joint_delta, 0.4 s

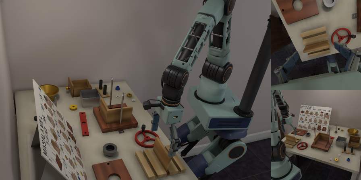R joints -37 21 8 112 -3 48 35, 345 304 111, 0 0 -100, 20 -98 0, 137. Torso joints 303. Camera 648 1057 783, -19 -85 -50, -98 16 11

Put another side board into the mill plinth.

R496533497515493452507500
